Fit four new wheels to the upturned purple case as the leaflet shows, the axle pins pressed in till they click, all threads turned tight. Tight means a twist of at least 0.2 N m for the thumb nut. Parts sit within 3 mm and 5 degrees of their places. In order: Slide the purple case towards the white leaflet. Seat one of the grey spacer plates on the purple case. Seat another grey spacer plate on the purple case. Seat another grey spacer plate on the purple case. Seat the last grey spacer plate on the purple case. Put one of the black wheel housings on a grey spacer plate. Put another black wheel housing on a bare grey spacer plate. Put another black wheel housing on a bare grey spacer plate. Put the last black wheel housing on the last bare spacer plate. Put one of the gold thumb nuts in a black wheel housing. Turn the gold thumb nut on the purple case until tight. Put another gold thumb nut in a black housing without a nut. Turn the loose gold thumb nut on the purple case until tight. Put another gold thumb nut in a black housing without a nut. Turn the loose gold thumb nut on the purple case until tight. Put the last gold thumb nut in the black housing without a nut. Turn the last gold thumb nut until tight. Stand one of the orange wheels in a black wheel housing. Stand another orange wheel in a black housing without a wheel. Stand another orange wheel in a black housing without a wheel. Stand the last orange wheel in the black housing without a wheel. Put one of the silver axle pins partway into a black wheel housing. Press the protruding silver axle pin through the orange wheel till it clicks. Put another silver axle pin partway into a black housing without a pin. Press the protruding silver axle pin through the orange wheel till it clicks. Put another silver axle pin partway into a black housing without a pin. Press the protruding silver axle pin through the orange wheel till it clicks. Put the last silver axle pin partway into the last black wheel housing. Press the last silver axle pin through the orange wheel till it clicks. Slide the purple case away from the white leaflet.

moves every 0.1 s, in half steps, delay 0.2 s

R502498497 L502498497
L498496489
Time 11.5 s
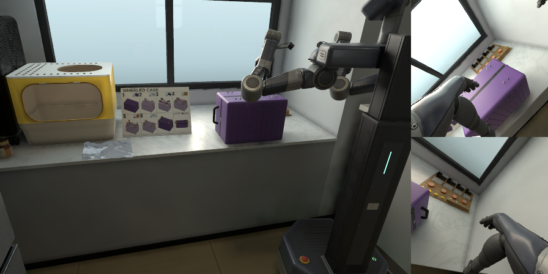C524 R676577661500600500497500600096t515488623i521606624m504606625r487607622l472604602e666579581 L584576624500600500503500400096t515512623i521394624m504394625r487393622l472396602e554572544

L492494477
L482492454
L470488430
L464484414
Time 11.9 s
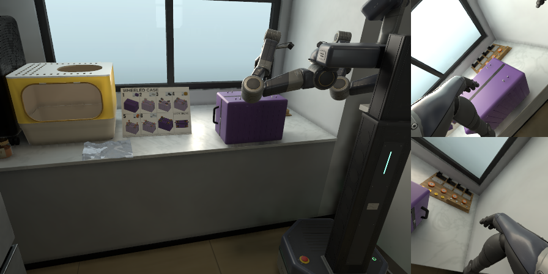C524 R676577661500600500497500600096t515488623i521606624m504606625r487607622l472604602e666579581 L582576619500600500503500400096t515512623i521394624m504394625r487393622l472396602e554574540

L462484407e523518425
R503500500 L459484407e525524439
R503500500 L458482406e522542477
L466486422e516542502
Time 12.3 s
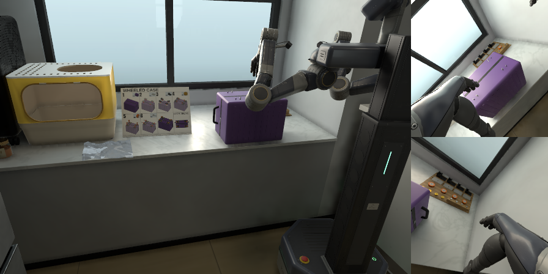C524 R676577660500600500497500600096t515488623i521606624m504606625r487607622l472604602e666579581 L573572600500600500503500400096t515512623i521394624m504394625r487393622l472396602e559579525

L481492458e505522506
L495496486
hold
hold
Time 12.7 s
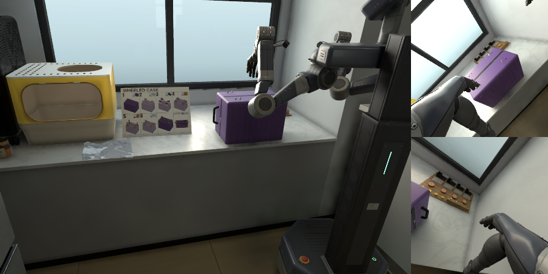C524 R676577661500600500497500600096t515488623i521606624m504606625r487607622l472604602e666579581 L568571589500600500503500400096t515512623i521394624m504394625r487393622l472396602e562585525

hold
hold
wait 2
L506498499
hold
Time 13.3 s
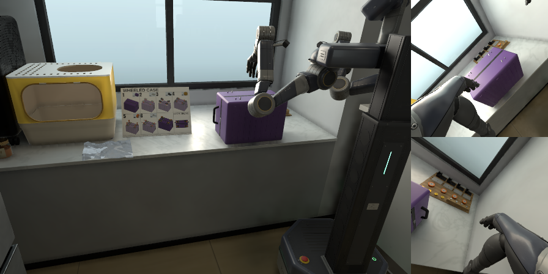C524 R676577661500600500497500600096t515488623i521606624m504606625r487607622l472604602e666579581 L568571589500600500503500400096t515512623i521394624m504394625r487393622l472396602e561585525

hold
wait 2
L500498500503498500500
L497500500507496498500e505518506
L494504501511494496500
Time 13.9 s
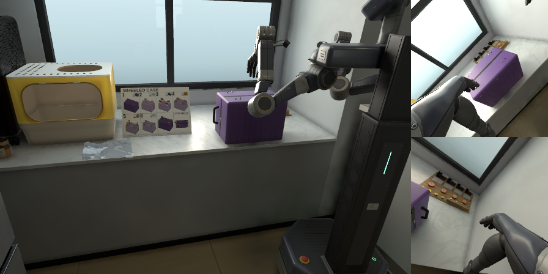C524 R676577661500600500497500600096t515488623i521606624m504606625r487607622l472604602e666579581 L568571589500600500503500400096t515512623i521394624m504394625r487393622l472396602e561585525

L492506504513490492500e513540512
L488508506517486490500e517548520
L485512506520484487500e525556524
L482516504521482486500e532562524
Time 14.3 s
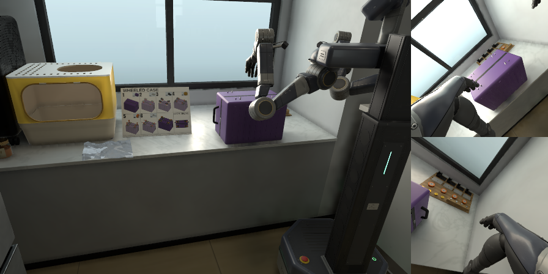C524 R676577661500600500497500600096t515488623i521606624m504606625r487607622l472604602e666579581 L566572591505599509509508401096t515512623i521394624m504394625r487393622l472396602e564593528

L480522503522478484500e540566527
L477528500523474480500e547570530
L477534498522470477500e556570532
L476542495521468476500e563568532
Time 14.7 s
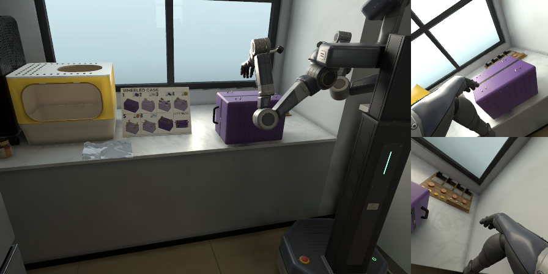C524 R676577661500600500497500600096t515488623i521606624m504606625r487607622l472604602e666579581 L562576593514596526526522406096t515512623i521394624m504394625r487393622l472396602e573607533

L476550489517466473500e571564533
L479560484515464469500e576560532
L484568481511464468500e582554531
L491574476508464469500e583546529
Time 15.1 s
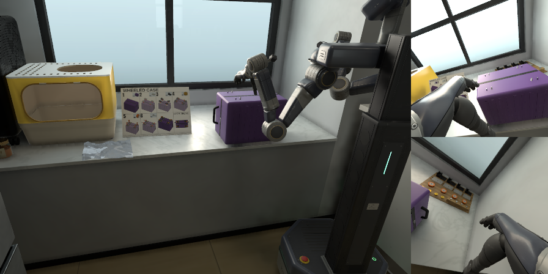C524 R676577661500600500497500600096t515488623i521606624m504606625r487607622l472604602e666579581 L557586592524586545553527420096t515512623i521394624m504394625r487393622l472396602e588621540

L496580472504464468500e585538526
L503584470501466468500e585532523
L508584466498468469500e583524519
L513586462494470471500e576516514
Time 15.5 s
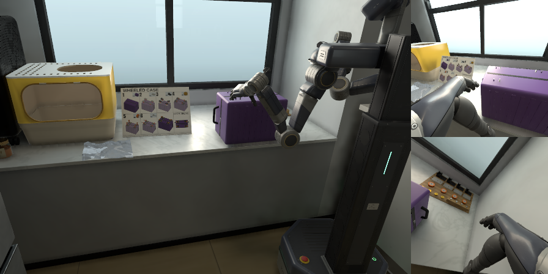C524 R676577661500600500497500600096t515488623i521606624m504606625r487607622l472604602e666579581 L555603588530576557578514439096t515512623i521394624m504394625r487393622l472396602e607630546

L517584460492474474500e570510513
L519580462490478477500
L520572463489482482500
L521560466489486484500
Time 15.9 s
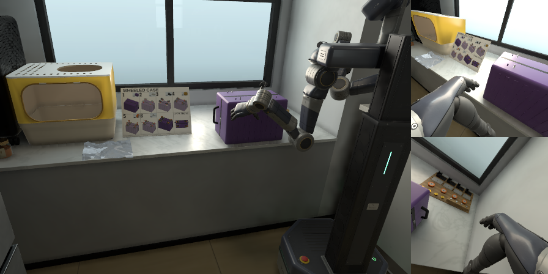C524 R676577661500600500497500600096t515488623i521606624m504606625r487607622l472604602e666579581 L558621580533572561590494458096t515512623i521394624m504394625r487393622l472396602e623633549

L517544473492490487500
L513530482494494491500
L508514489
hold
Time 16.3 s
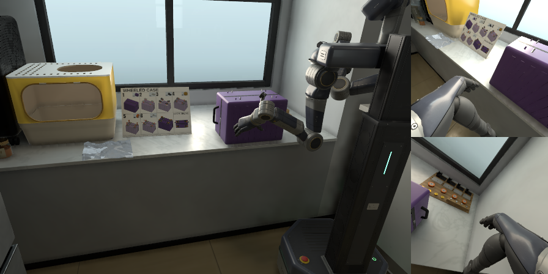C524 R676577661500600500497500600096t515488623i521606624m504606625r487607622l472604602e666579581 L561634574536572560593481467096t515512623i521394624m504394625r487393622l472396602e630633550

L501498498
hold
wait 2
L504500501
L508504506498502499500
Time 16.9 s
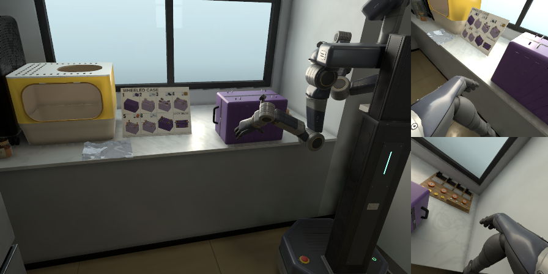C524 R676577661500600500497500600096t515488623i521606624m504606625r487607622l472604602e666579581 L562635573536572559593480468096t515512623i521394624m504394625r487393622l472396602e631633550

L512508514498504496500
L519512522496508495500
L524516528496510495500
L529518531495512494500
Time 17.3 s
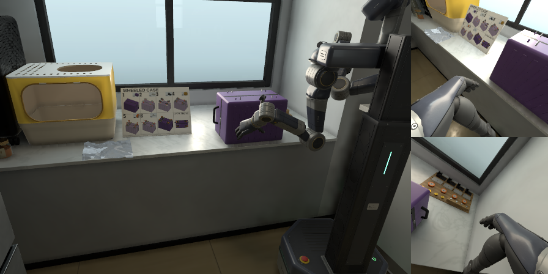C524 R676577661500600500497500600096t515488623i521606624m504606625r487607622l472604602e666579581 L564637576540572557591477465096t515512623i521394624m504394625r487393622l472396602e632633550

L537522535493514492500
L544524538492516494500
L549528539490518493500e529496481
L557530537489520492500
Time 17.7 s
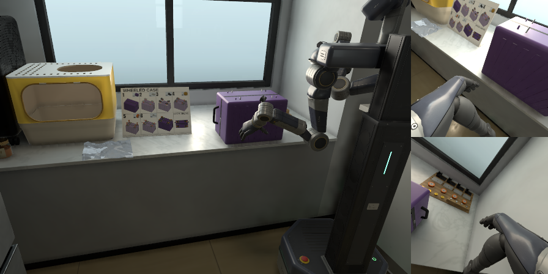C524 R676577661500600500497500600096t515488623i521606624m504606625r487607622l472604602e666579581 L573643585550573547585470456096t515512623i521394624m504394625r487393622l472396602e638632550

L565534536486524492500
L569534531485524494500e527494470
L574534525485526494500e524492461
L577536517484528495500e521490456
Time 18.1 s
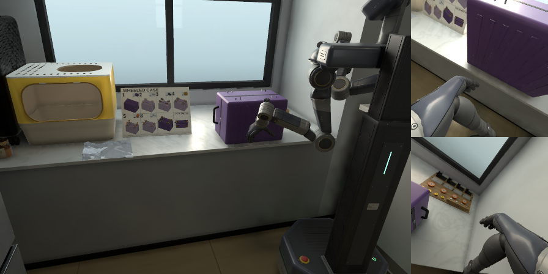C524 R676577661500600500497500600096t515488623i521606624m504606625r487607622l472604602e666579581 L586649591560573531575461447096t515512623i521394624m504394625r487393622l472396602e644631544

L577536510481528498500e517488453
L579534501480528500500e512486447
L576532492480530500500e505486444
L572532484480532503500e497484443
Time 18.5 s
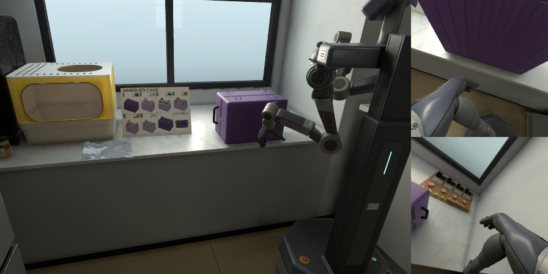C524 R676577661500600500497500600096t515488623i521606624m504606625r487607622l472604602e666579581 L603657593566575507562451439096t515512623i521394624m504394625r487393622l472396602e648628533

L568530476481534506500e490484440
L563528469481534508500e484482438
L551528461482532511500e477480438
L539526454486534515500e472474434
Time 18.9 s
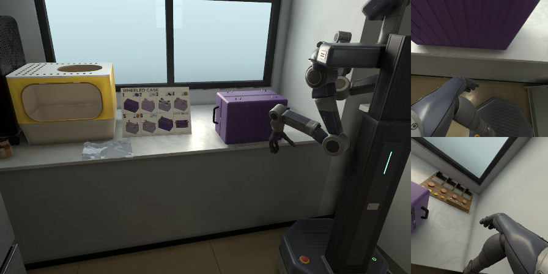C524 R676577661500600500497500600096t515488623i521606624m504606625r487607622l472604602e666579581 L617664587561576479548443433096t515512623i521394624m504394625r487393622l472396602e646625520

L521526446489536522500e468466429
L501524438493540527500e462458424
L487518438496542532500e457450423
L475512444499542532500e453446430
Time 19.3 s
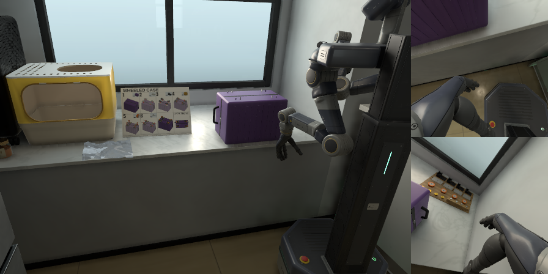C524 R676577661500600500497500600096t515488623i521606624m504606625r487607622l472604602e666579581 L621671575540581458538443427096t515512623i521394624m504394625r487393622l472396602e639617505

L469504452500542530500e448446439
L464498461503540527500e448448449
L464494471502538524500e450454460
L468490479503534522500e451456469
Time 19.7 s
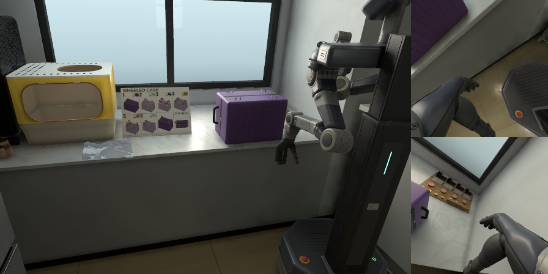C524 R676577661500600500497500600096t515488623i521606624m504606625r487607622l472604602e666579581 L613672564506587451525451416096t515512623i521394624m504394625r487393622l472396602e628606491

L472488484503530520500e456460475
L477490488501526516500e463468483
L482492494502522511500e471474489
L488492496501514508500e480482493
